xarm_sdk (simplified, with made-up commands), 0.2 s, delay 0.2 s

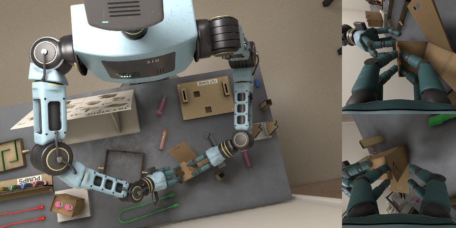R 415 58 876, -23 69 -69, -7 -72 -69, 39, tips 19 -28 131, 19 28 130, -19 27 131, -19 -28 131. L 406 136 899, 32 -82 -47, -19 43 -88, 0, tips 19 6 130, 19 -8 130, -19 -8 130, -19 6 131. Base. Camera 446 44 2101, -21 3 -98, 13 99 0
right.set_servo_cartesian([414.6, 58.0, 876.5, -134.8, 12.3, 6.5])
right.set_gripper_position(300)
right.move_thumb(18.6, -28.0, 130.9)
right.move_index(18.6, 27.7, 130.4)
right.move_middle(-18.6, 27.5, 130.6)
right.move_ring(-18.6, -27.9, 130.9)
left.set_servo_cartesian([406.5, 135.6, 899.4, -117.9, -1.4, -158.2])
left.set_gripper_position(0)
left.move_thumb(18.5, 5.7, 130.4)
left.move_index(18.6, -7.6, 130.3)
left.move_middle(-18.6, -7.8, 130.4)
left.move_ring(-18.6, 5.6, 130.6)
base.move(0.0, 0.0, 0.0)

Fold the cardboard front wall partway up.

right.set_servo_cartesian([414.4, 56.9, 872.9, -134.7, 12.2, 6.5])
right.set_gripper_position(302)
right.move_thumb(18.6, -28.0, 130.7)
right.move_index(18.6, 27.7, 130.3)
right.move_middle(-18.6, 27.0, 130.6)
right.move_ring(-18.6, -28.2, 130.8)
left.set_servo_cartesian([406.7, 135.5, 899.0, -118.1, -1.2, -158.2])
left.move_thumb(18.6, -5.3, 125.2)
left.move_index(18.6, 13.5, 118.7)
left.move_middle(-18.6, 11.0, 120.8)
left.move_ring(-18.6, -17.0, 116.9)
base.move(-0.2, 0.0, 0.0)
